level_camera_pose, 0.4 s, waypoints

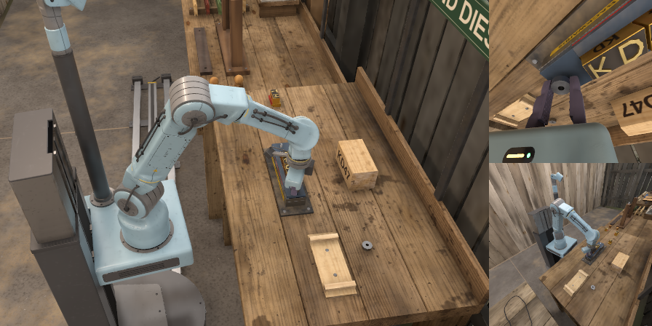R 155 1015 996, 0 100 0, 28 0 96, 25. Base. Camera 1084, 0 68 73, 100 0 0
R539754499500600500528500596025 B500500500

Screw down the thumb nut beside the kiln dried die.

R541754497500600500592500538000
